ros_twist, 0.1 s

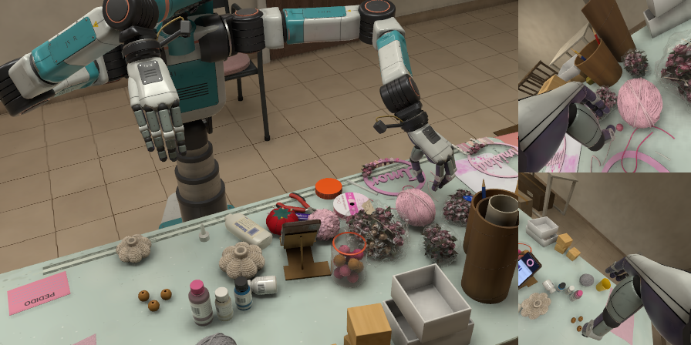R 612 -121 376, 0 0 -100, 100 0 0, 93, tips 15 -10 122, 21 103 119, 4 105 123, -13 105 119, -28 101 98. L 580 453 67, 0 0 -100, -91 -42 0, 26, tips 15 -30 120, 21 -69 123, 4 -73 122, -12 -72 120, -28 -74 107. Camera 1445 -208 876, -78 22 -59, 33 94 -8

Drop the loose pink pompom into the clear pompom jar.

right_twist: {linear: {x: 0.000, y: 0.000, z: 0.000}, angular: {x: 0.00, y: 0.00, z: 0.00}}
right_gripper: {position: 0.093}
right_thumb: {thumb_x: 0.000, thumb_y: 0.000, thumb_z: 0.000}
right_index: {index_x: 0.000, index_y: 0.000, index_z: 0.000}
right_middle: {middle_x: 0.000, middle_y: 0.000, middle_z: 0.000}
right_ring: {ring_x: 0.000, ring_y: 0.000, ring_z: 0.000}
right_little: {little_x: 0.000, little_y: 0.000, little_z: 0.000}
left_twist: {linear: {x: -0.002, y: -0.001, z: -0.129}, angular: {x: 0.00, y: 0.00, z: 0.00}}
left_gripper: {position: 0.034}
left_thumb: {thumb_x: 0.000, thumb_y: 0.000, thumb_z: 0.000}
left_index: {index_x: 0.000, index_y: 0.000, index_z: 0.000}
left_middle: {middle_x: 0.000, middle_y: 0.000, middle_z: 0.000}
left_ring: {ring_x: 0.000, ring_y: 0.000, ring_z: 0.000}
left_little: {little_x: 0.000, little_y: 0.000, little_z: 0.000}
